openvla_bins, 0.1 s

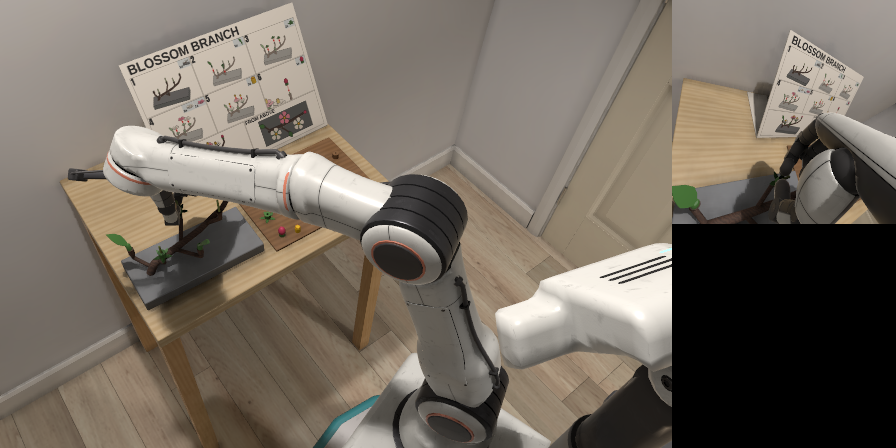R -298 -31 1102, -3 63 77, 6 -77 63, 0, tips 24 49 155, 27 78 157, 9 63 92, -14 60 82, -31 59 74. Base. Camera 997, 4 -62 -79

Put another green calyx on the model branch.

128 127 128 128 128 128 11 128 126 128 128 132 128 128 127 130 128 127 129 128 128 129 128 128 128
